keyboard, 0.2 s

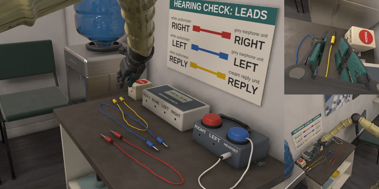R -65 393 1106, -29 71 64, 91 -1 42, 28. Camera 516, 0 38 93, 100 -1 0

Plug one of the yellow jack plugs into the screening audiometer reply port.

> a3 f30 w23
